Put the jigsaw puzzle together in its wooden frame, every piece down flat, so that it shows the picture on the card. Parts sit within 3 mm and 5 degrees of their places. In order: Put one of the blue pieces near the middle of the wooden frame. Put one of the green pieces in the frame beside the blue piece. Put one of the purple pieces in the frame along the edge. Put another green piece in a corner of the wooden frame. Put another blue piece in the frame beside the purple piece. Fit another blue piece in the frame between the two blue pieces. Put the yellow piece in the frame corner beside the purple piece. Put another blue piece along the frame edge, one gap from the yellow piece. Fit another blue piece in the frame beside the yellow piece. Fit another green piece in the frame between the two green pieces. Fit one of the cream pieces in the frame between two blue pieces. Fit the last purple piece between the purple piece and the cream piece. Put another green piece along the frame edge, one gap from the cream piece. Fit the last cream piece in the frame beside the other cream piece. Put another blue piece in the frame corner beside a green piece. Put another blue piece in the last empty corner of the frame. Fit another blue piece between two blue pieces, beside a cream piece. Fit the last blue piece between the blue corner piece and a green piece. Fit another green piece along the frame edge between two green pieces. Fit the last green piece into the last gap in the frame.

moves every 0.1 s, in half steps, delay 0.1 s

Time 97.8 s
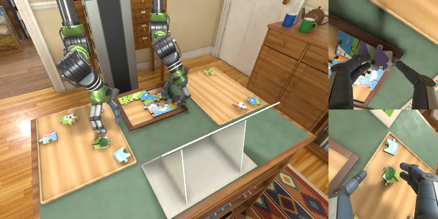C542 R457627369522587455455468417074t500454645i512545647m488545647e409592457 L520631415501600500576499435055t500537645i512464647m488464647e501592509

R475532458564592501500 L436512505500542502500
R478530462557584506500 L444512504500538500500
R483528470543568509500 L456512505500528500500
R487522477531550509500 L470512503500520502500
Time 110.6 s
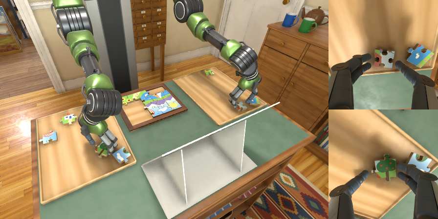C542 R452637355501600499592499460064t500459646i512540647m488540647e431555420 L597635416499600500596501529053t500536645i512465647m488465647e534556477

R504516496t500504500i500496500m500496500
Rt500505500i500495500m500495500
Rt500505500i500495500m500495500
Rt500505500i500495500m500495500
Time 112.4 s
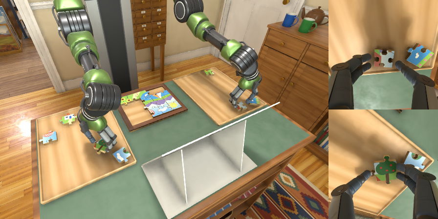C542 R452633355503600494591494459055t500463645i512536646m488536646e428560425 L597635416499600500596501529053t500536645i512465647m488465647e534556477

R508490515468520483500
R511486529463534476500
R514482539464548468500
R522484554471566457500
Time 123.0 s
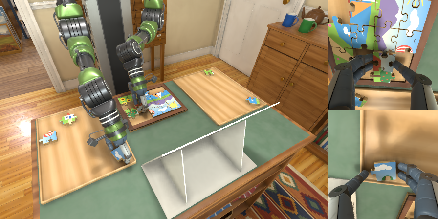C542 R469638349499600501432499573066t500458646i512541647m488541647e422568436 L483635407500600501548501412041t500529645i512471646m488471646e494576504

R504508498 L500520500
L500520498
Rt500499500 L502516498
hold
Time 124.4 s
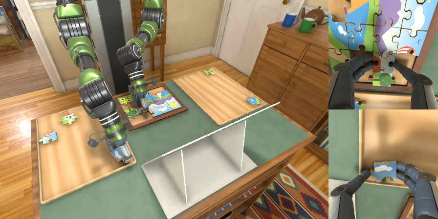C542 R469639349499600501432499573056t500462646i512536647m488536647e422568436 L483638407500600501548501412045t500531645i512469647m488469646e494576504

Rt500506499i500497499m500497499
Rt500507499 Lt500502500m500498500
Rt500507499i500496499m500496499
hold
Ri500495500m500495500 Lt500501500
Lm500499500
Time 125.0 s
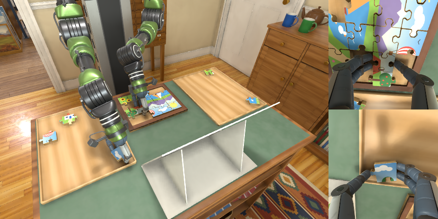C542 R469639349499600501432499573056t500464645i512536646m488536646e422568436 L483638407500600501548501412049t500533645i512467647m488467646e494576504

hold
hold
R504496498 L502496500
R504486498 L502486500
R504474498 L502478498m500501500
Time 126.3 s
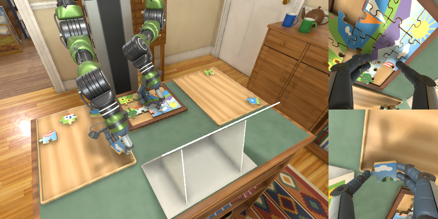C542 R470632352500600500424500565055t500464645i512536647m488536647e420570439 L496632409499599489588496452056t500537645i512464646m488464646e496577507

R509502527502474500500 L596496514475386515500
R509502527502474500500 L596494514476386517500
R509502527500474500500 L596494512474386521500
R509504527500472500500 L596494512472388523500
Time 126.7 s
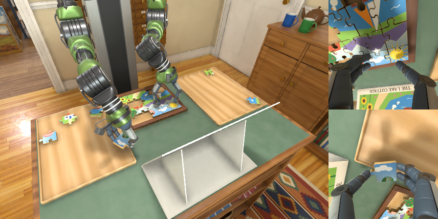C542 R472631358500600500414500550055t500464645i512536647m488536647e419572442 L515630412503596472595505530056t500537645i512464646m488464646e499577506

R509504529500472500500 L596494514469390526500
R511502529500472500500 L596494514467390528500
R509502529500474500500 L596496514467392530500
R509504529502472500500 L598496514467392534500
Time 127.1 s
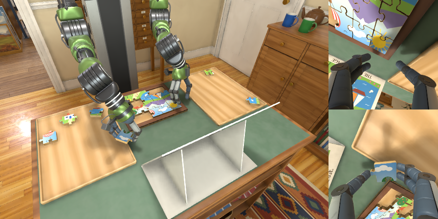C542 R473631364500600500406500534055t500464645i512536647m488536647e418573445 L532628414512590458552530580056t500537645i512464646m488464646e504577506

R509504527502472500500 L598498512468394538500
R509504527502472500500 L598498512470394539500
R509504529500474500500 L598502512472394541500
R509506529500472500500 L600504511479394545500
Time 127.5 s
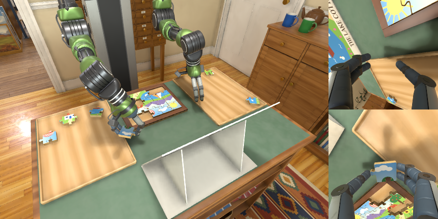C542 R474631369500600500402500520055t500464645i512536647m488536647e418573446 L548627416521585452494550586056t500537645i512464646m488464646e508576506

R509506529500472500500 L600508511485394548500
R507506529502472500500 L600508509491394549500
R509506527502472500500 L600512509495394551500
R509504527500472500500 L598512510497394549500
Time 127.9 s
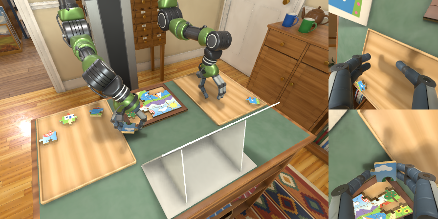C542 R476632375500600500400500500055t500464645i512536647m488536647e417574449 L568628419526588461424544548056t500537645i512464646m488464646e520573500

R509504527500472500500 L598514510499392546500
R507506529500474500500 L598514510501390544500
R507506529502474500500 L598514510501390542500
R507508529502472500500 L598514510502388538500
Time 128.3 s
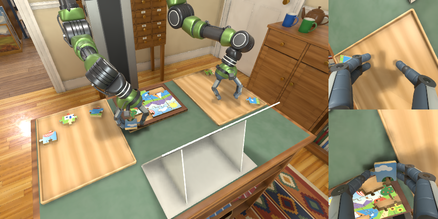C542 R477632381500600499401500483055t500464645i512536647m488536647e417575451 L585630421520595476402517487056t500537645i512464646m488464646e533567495

R509508527500472500500 L597516508504388534500
R507508527500472500500 L597516508507386531500
R507508527500472500500 L595518508509388527500
R507508525502474500500 L587520507511396523500
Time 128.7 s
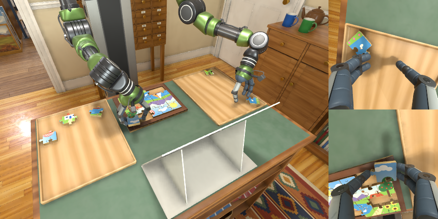C542 R479633386500600499406500466055t500464645i512536647m488536647e417575452 L602632424510599491433500426056t500537645i512464646m488464646e545559492

R507508523502478502500 L577522506510408517500
R506508517502482502500 L559520502507432511500
R503508512500488500500 L542518499507454507500
L524514497504476502500
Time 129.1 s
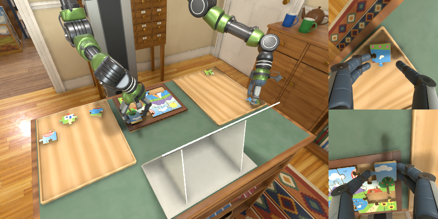C542 R480633391499600500411499454055t500464645i512536647m488536647e418575453 L615635426500600499480499402056t500537645i512464646m488464646e554551489

R500506502 L512508497502490500500
hold
hold
hold
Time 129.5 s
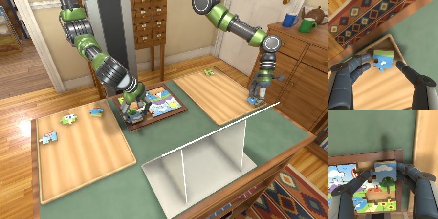C542 R480634391500600499412500453055t500464645i512536647m488536647e417575453 L616636426499600500487500401056t500537645i512464646m488464646e555550488

hold
R500504496500498500500
L503506492
hold
L503506492
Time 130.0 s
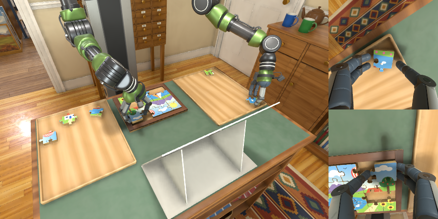C542 R480634391500600499412499452055t500464645i512536647m488536647e418575453 L616636426500600500487500401056t500537645i512464646m488464646e555550488

hold
hold
hold
R500502498 L504504496e485526514
Re493518511 Le482540516
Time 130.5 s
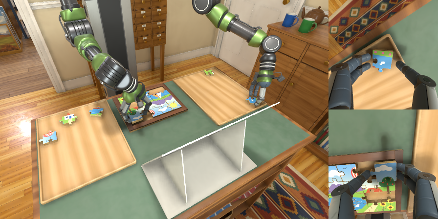C542 R480634391500600499412499452055t500464645i512536647m488536647e418576453 L616636425500600500487500401056t500537645i512464646m488464646e555550488

Re493530511 Le478554518
Re495536509 Le478562518
Re495536509 Le480560518
R502504496e495530509 L502506496e482550516
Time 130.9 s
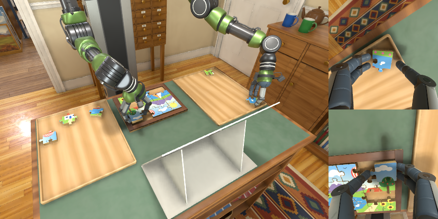C542 R480634391500600499412499452055t500464645i512536647m488536647e417579453 L616636425500600500487500401056t500537645i512464646m488464646e553555489

Re495520509 Le485534514
hold
R500504498
hold
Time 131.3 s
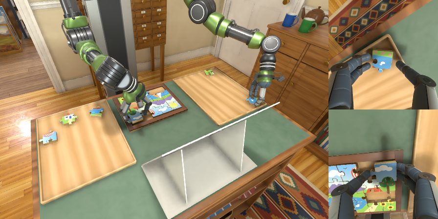C542 R480634391500600499412499452055t500464645i512536647m488536647e418583453 L616636425500600500487500401056t500537645i512464646m488464646e552560490

hold
R500508498502502500500 L502508500
R500510496 L500514502
R500512496 L500518502500498498500
R500512496500502500500 L502520498
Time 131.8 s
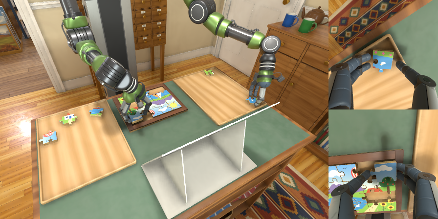C542 R480634391500600500412500453055t500464645i512536647m488536647e418583453 L616637426500600500487500401056t500537645i512464646m488464646e552561490

R500512498 L502516496
R500512498 L502514496t500496500i500503500m500503500
R502512498 Lt500497500i500502500m500502500
Rt500504500i500496500m500496500 Lt500495500i500504500m500504500
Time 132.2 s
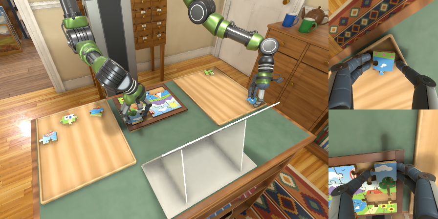C542 R480636391500600500412500453055t500464645i512536647m488536647e417583453 L616639426500600500487500401053t500536645i512465647m488465646e552561490

Rt500501500i500499500m500499500 Lt500494499i500505499m500505499
Rt500499500i500501500m500501500
Rt500498500i500502500m500502500 Lt500495500i500505500m500505500
Rt500497500i500504500m500504500 Lt500496500i500504500
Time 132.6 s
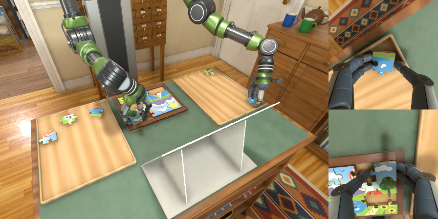C542 R480636391500600500412500453058t500462645i512537647m488537647e418583453 L616639426501600500487500401045t500531645i512469646m488469646e552561490

Rt500497500
Lt500495499i500505499m500504499
Rt500498500
Lm500504499
hold
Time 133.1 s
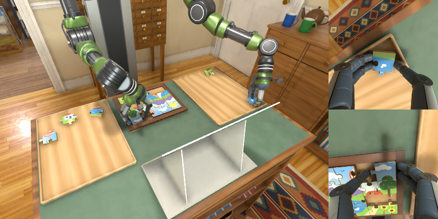C542 R480636391500600500412500453065t500459645i512540647m488540647e418583453 L616639426501600500487500401043t500531645i512470646m488470646e552561490

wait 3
R498504496
L502506498
hold
hold
R500504498
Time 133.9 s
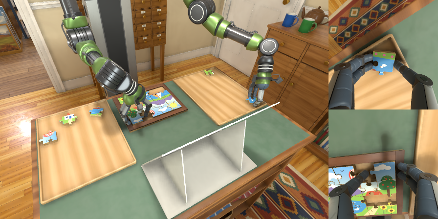C542 R480636391500600500412500453065t500459645i512540647m488540647e417583453 L616639426501600500487500401044t500531645i512470646m488470646e552561490

hold
R500502498 L502504496
R500490498 L502496496
R498480496 L502486496
R489478493500502500500t500504500i500497500m500497500 L502476496
R479484490500504500500t500503500 L500470496502504500500
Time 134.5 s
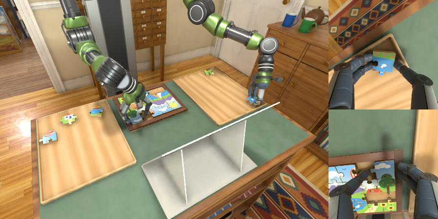C542 R479634391500600500412500453065t500459645i512540647m488540647e417583453 L616637426501600500487500401043t500531645i512470646m488470646e551561491

R462488486500506500500t500504500 L482472500502524502500
R450490483500508500500t500501500i500499500m500499500 L458476505500548502500
R442490480502510500500 L427482510500582502500
R439492478502512500500t500499500 L403484513500606502500
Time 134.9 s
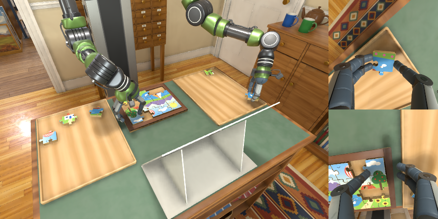C542 R473631389500600500410500457059t500462646i512538647m488538647e415583454 L611632427500600500469500405043t500531645i512470646m488470646e549563492

R442494480500512500500 L397488513500616502500
R446498482500510500500 L403492513500610502500
R458500484500508500500 L422498508500588502500
R471504489 L444504504500564502500
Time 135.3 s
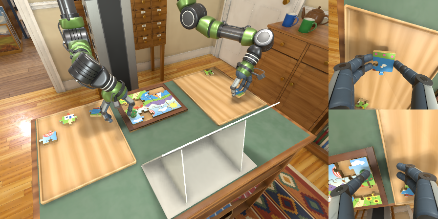C542 R461629386501600500407501464059t500461645i512538647m488538647e411584456 L592629430501600499413501450043t500531645i512470646m488470646e542569493

R485504494 L468506501502536504500
hold
L498504498502504502500
hold
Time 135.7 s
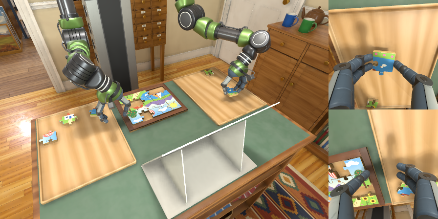C542 R459629385501600500406501465059t500461645i512538647m488538647e411584456 L588629431500600500406500465043t500531645i512470646m488470646e541569492

R500504498
hold
R500506496
Re495492513 L502506496e493496509
Re493482513 Le493486509
Re494472515 Le495476509
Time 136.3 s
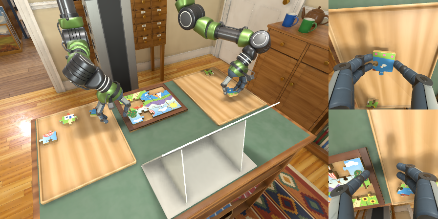C542 R459629385501600500406500465059t500461645i512538647m488538647e411584456 L588629431500600500406500465043t500531645i512470646m488470646e541568492

Re494468515 Le495470509
Re494462515 Le495464507
Re494458515 Le497460506
Re494456515 Le498456504
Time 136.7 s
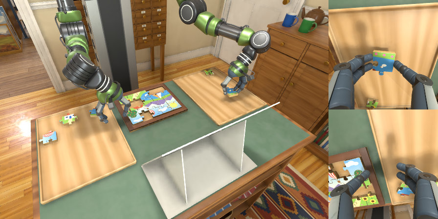C542 R459629385500600500406500465059t500461645i512538647m488538647e410578456 L588630431500600500406500465043t500531645i512470646m488470646e541562491

Re493454513 Le498454504
Re495454513 Le500454504
Re495458513 Le500456502
Re495462511 L502504498e500462504
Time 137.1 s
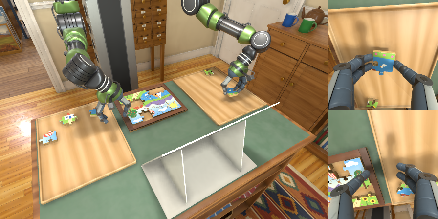C542 R459629385500600500406500465059t500461645i512538647m488538647e410567456 L588630431500600500407500465043t500531645i512470646m488470646e544549489

Re495468511 Le498468504
R500502498e495476513 L504502496e497478506
Re495486513 Le495490509
hold
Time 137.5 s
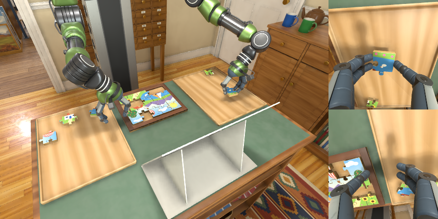C542 R459629385500600500406500465059t500461645i512538647m488538647e411562456 L588629431500600500407500464043t500531645i512470646m488470646e545542488

hold
hold
R477498490500518500500 L494502497498510498500
R446496482500540500500 L482500500493520495500
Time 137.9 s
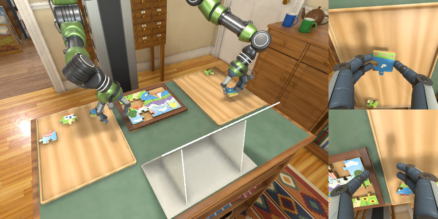C542 R458629385500600500406500467059t500461645i512538647m488538647e410562456 L588629431500600500406500466043t500531645i512470646m488470646e545542488

R406498470500566500500 L462498504491540489500
R377502463500586500500 L443498510486558483500
R359508459500598502500 L425500512483574478500
R354512455500604502500 L413502513483584474500
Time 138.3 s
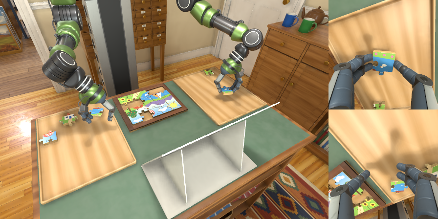C542 R439628379501600500401501515059t500461645i512538647m488538647e405563464 L579628433508599490400508497043t500531645i512470646m488470646e533552495

R354518453500604502500 L407504514484592467500
R356520455500604502500 L401506517486598465500
R365522458500596502500 L397506517490602465500
R379522463498586504500 L395506517498604466500
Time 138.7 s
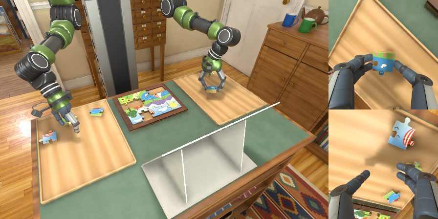C542 R413631372501600501429500570059t500461645i512538647m488538647e402564467 L561628435518594472419530551043t500531645i512470646m488470646e515561508

R408524470498566504500 L393506518505606467500
R435524479498548504500 L393506516509606469500
R466518488498526502500 L393506516513606470500
L393506516517606474500
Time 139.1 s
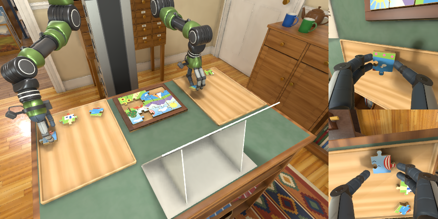C542 R399635368500600501456500590059t500461645i512538647m488538647e401564466 L541628438516592464475539589043t500531645i512470646m488470646e503564519

L395510515524606477500
R502504498 L397512515528606481500
L399514515533606486500
L401516513535604490500
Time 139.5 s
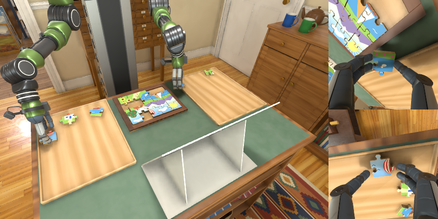C542 R399635368500600500457500590059t500461645i512538647m488538647e401564466 L524629441508595470533526591043t500531645i512470646m488470646e500564524

L407520512538596494500
L418520509538586498500
L438520505534566500500
L458518503526546501500
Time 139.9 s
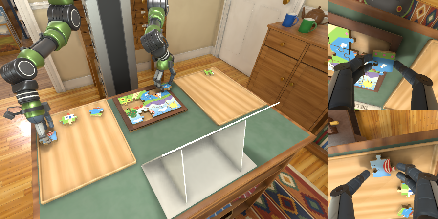C542 R399635368500600500457500590059t500461645i512538647m488538647e401564466 L506633444500600493582504557043t500531645i512470646m488470646e499564521

L478512500516524502500
hold
L500504500
hold
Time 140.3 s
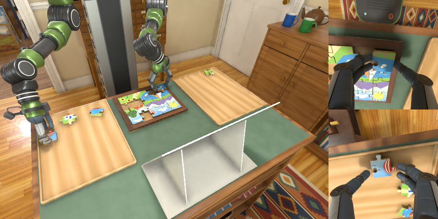C542 R399635367500600500457500590059t500461645i512538647m488538647e401564466 L503634445499600500588501548043t500531645i512470646m488470646e498564518

L502504500500500500500
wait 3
R504502500
hold
hold
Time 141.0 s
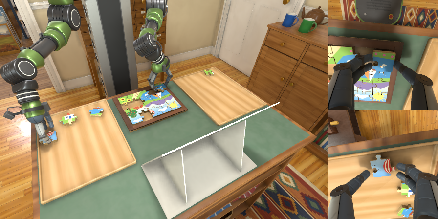C542 R399635368500600500457500590059t500461645i512538647m488538647e401564466 L503634445499600500588501548043t500531645i512470646m488470646e498564518

hold
R502508498 L502506500
R502514498502500502500 L502508500500498500500
R502518496 L502510500
R502520498 L502510498
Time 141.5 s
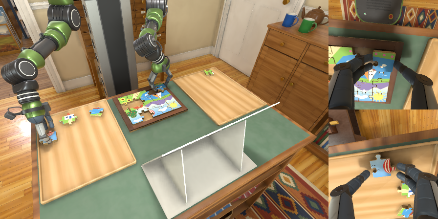C542 R399636368499600501457499590059t500461645i512538647m488538647e401564465 L503634445499600500587501548043t500531645i512470646m488470646e498564518

R502518498 L502512498
R502514498t500504500i500496500m500496500 L502512498
Ri500497500m500497500 L502510500
Rt500503500i500497500m500497500 L502508500t500496500i500503500m500503500
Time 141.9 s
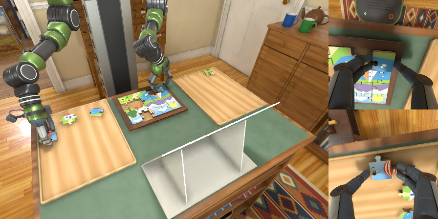C542 R399638367499600501457499590059t500462646i512537647m488537647e401564464 L503636445499600500587501549043t500531645i512470646m488470646e498564518

Rt500505500i500495500m500495500 Lt500499500i500501500m500501500
Rt500505500i500495500m500495500 Lt500501500i500499500m500499500
Rt500505500i500495500m500494500 Lt500502500i500498500m500498500
Rt500501500i500499500m500499500 Lt500503500i500497500m500497500
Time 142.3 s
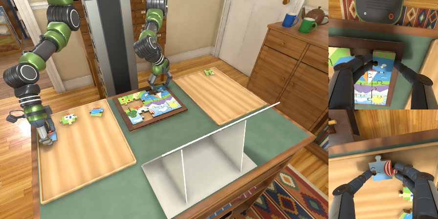C542 R399639367499600501457499590049t500467646i512532647m488533647e401564464 L503636445499600500587501549046t500532645i512469646m488469646e498564518

R502504500t500504499i500497499m500497499
Rt500506499i500496499m500496499 Li500498500
Rt500507499i500495499m500495499
Rt500506499 Lt500501500i500499500m500499500
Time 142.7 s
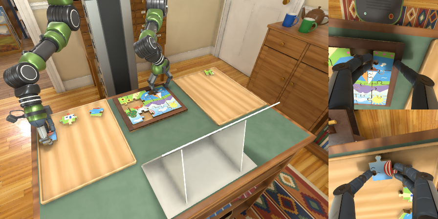C542 R399639368499600501457499590047t500468645i512532647m488532647e401564464 L503636445499600500587501549051t500535645i512466646m488466646e498564518

Rm500495499
L502504498i500499500
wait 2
R502494498 L502492498
R502484498 L506480501
R502474498 L523478512500502500500
R504470500500498500500 L545484527500506500500
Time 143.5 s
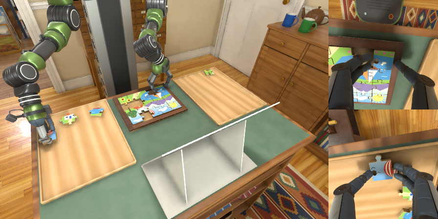C542 R399637367499600501457499590047t500468645i512532647m488532647e401564465 L503635445499600500587501549052t500535645i512466646m488466646e498564519

R514474502498482500500 L575490546502510500500
R529482509496462500500 L601494561500514500500
R550492515492430501500 L616498572500516500500
R566494519488406501500 L621502575500516500500
